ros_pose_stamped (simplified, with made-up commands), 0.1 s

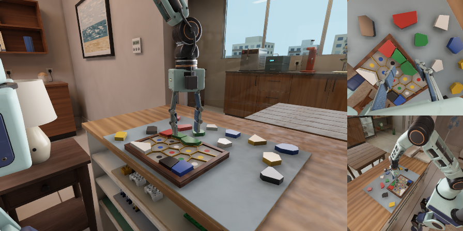R 487 57 70, 0 0 -100, 91 -41 0, 63. Base. Camera 105 -328 271, 62 73 -29, 76 -66 -2
pose: {position: {x: 0.4872, y: 0.0568, z: 0.0703}, orientation: {x: 0.839, y: 0.544, z: -0.002, w: 0.000}}
gripper: {position: 0.0631}
base: {forward: 0.0000, left: 0.0000, turn_left: 0.000}

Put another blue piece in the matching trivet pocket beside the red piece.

pose: {position: {x: 0.5351, y: 0.0405, z: 0.0703}, orientation: {x: 0.879, y: 0.477, z: 0.002, w: 0.002}}
base: {forward: -0.0001, left: 0.0000, turn_left: 0.000}
